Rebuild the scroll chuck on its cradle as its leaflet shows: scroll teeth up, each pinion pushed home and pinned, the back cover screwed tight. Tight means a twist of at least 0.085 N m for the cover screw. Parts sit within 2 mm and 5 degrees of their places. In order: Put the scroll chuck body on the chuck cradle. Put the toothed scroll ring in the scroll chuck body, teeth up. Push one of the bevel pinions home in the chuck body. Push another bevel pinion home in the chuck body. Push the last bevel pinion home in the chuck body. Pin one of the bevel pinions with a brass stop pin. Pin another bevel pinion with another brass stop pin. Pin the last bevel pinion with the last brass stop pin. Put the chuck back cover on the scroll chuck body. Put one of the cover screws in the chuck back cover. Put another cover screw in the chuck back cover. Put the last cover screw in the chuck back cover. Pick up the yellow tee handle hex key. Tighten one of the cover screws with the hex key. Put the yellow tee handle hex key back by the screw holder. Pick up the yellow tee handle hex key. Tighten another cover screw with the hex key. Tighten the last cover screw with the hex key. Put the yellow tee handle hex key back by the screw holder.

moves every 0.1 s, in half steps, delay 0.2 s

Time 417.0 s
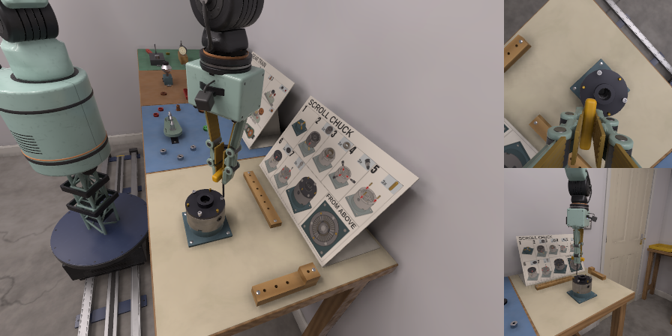C538 R490592360500600500414500551014e418427408

R500502500500550500500
R500502500500532500500
hold
hold
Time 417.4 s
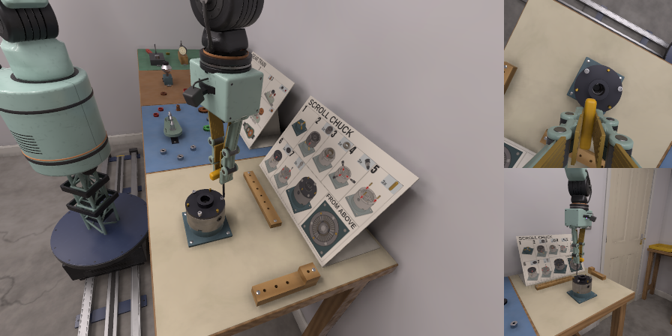C538 R490592360500600500437500578014e418427408

R500502500500522500500
R500502500500544500500
R500502500500554500500
R500502500500548500500
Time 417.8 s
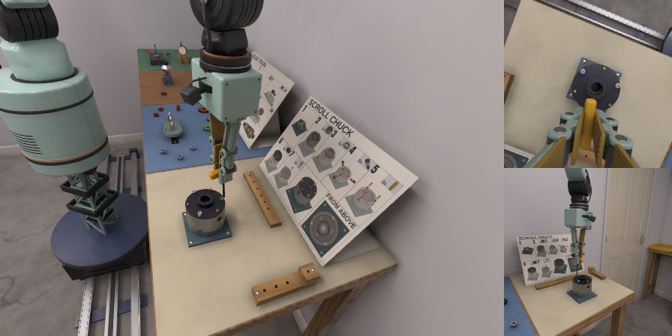C538 R490592360500600500447500585014e418427408

R500502500500530500500
R500502500500512500500
hold
hold
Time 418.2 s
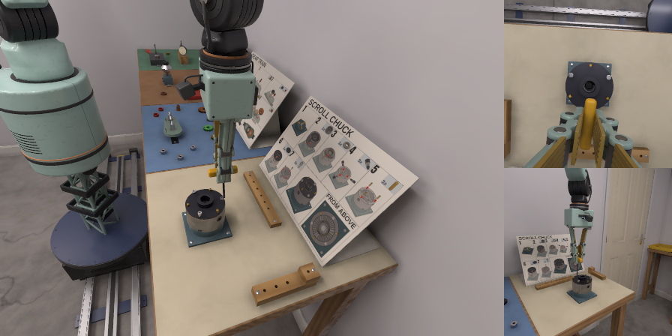C538 R489592360500600500473500596014e418427408

R500502500500520500500
R500502500500542500500
R500502500500552500500
R500502500500550500500
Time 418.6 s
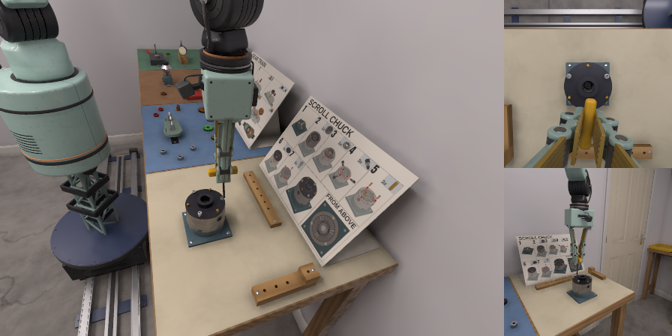C538 R489592360500600500482500598014e418427408

R500502500500532500500
hold
hold
hold
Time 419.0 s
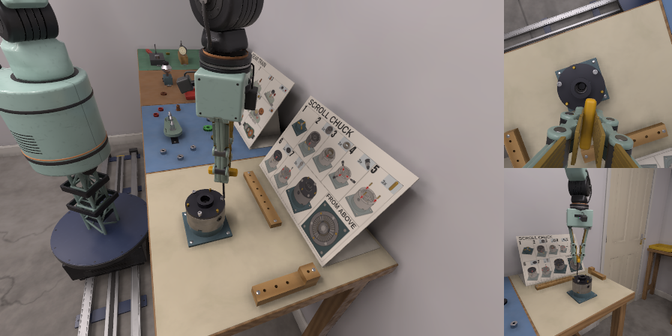C538 R489592360500600500511500599014e418427408

R501502498498522499500
R501502498498542499500
R502502501500552500500
R502502501500550500500
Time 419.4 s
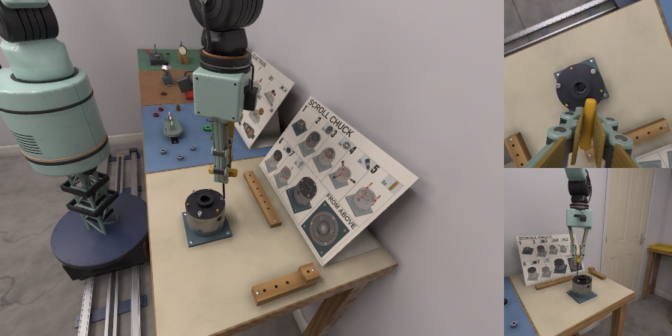C538 R490592360500600500521500598014e418427408

R500502500500532500500
hold
hold
R500502500500520500500
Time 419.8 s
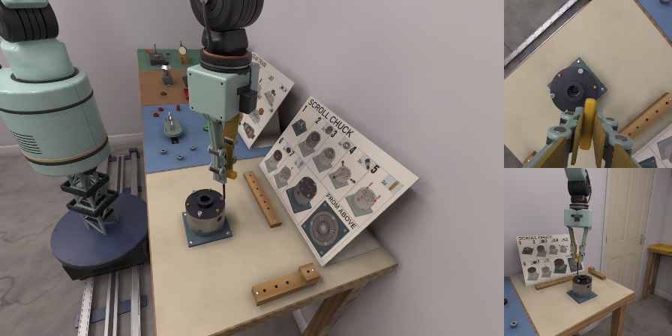C538 R490592360500600500548500588014e418427408

R500502500500542500500
R500502500500552500500
R500502500500550500500
R500502500500532500500
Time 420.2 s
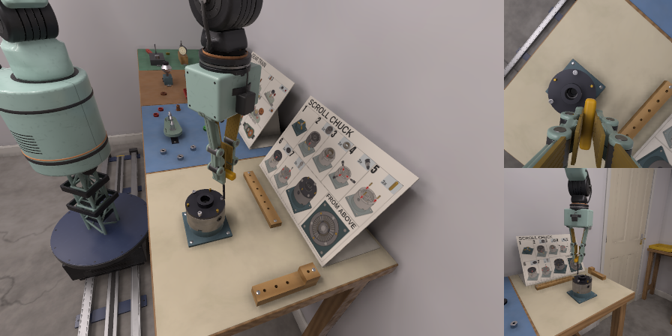C538 R490592360501600500564500577014e418427408

hold
hold
hold
R499500502502522501500
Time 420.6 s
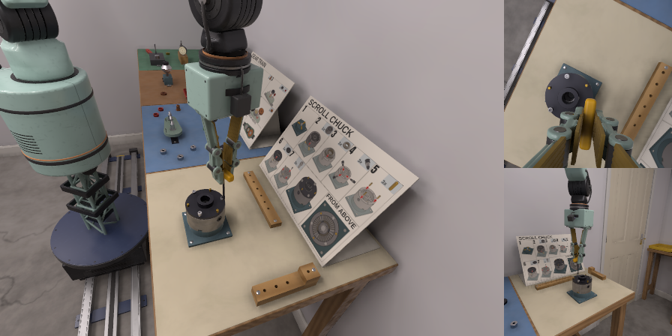C538 R490593360501600500577500564014e418427408

R500500500502542501500
R500500500502552501500
R499500502502550501500
R499500502500532500500
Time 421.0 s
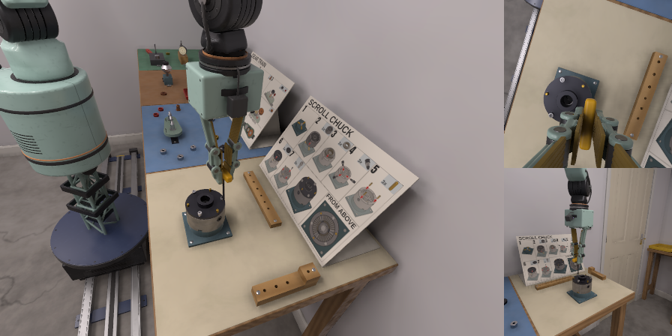C538 R490593360501600500588500548014e418427408

hold
hold
hold
R500500500503522503500
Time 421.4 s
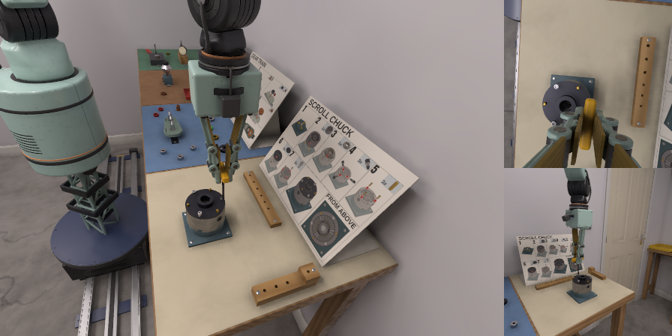C538 R490593360501600499595499531014e418427409

R500500500502544501500
R499500502500554500500
R499500502500548500500
R499498502500530500500
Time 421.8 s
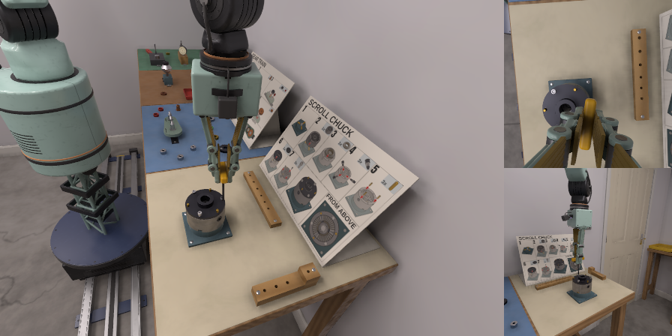C538 R490593360500600500599500511014e418427408

R500500500502512501500
hold
R500500500
R499500502502502501500
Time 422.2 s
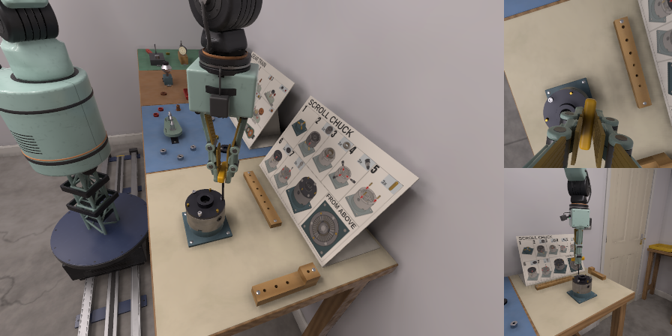C538 R490593360501600499600499492014e418427409

R499500502500520500500
R499500502500540500500
R499498502502552501500
R500500500502550501500
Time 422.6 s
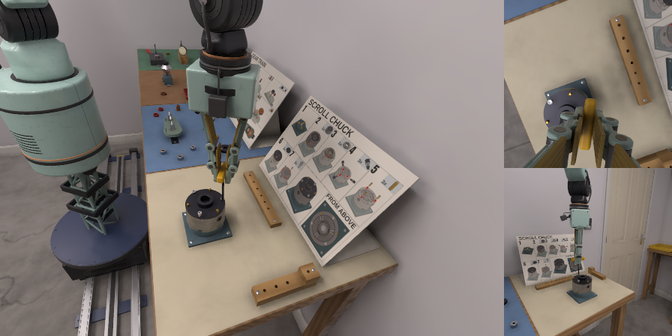C538 R490593360501600499599499483014e418427408

R501500498502532501500
hold
hold
hold
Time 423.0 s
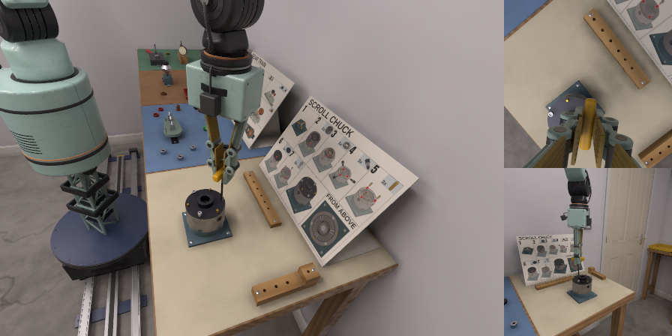C538 R490593360500600500590500456014e418427408

R500500500500520500500
R500500500500542500500
R500500500500552500500
R500500500500548500500
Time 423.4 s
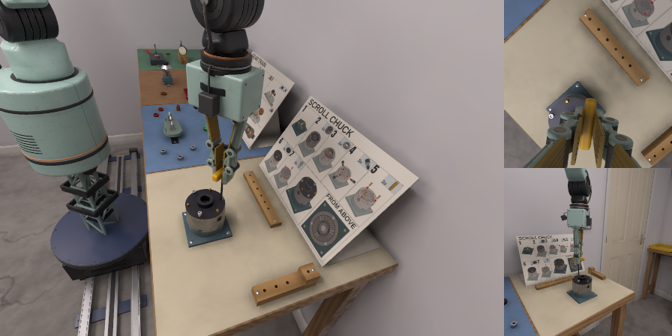C538 R490593360500600500585500448014e418427408

R500500500500532500500
hold
hold
hold
